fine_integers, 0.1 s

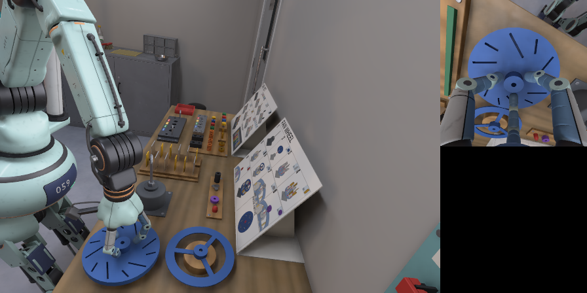R 395 -224 59, 0 0 -100, 0 100 0, 44, tips 0 -29 146, 26 15 146, -26 15 146. Base. Camera 607 -606 569, -4 88 -47, 98 12 14
39498,-22362,5888,-17,31404,-63,4355,0,-2906,14638,2606,1510,14621,-2609,1509,14621,0,0,0

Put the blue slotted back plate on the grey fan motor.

39483,-22369,5544,-10,31396,-68,3701,0,-2561,14640,2258,1326,14621,-2262,1325,14621,-1,0,0
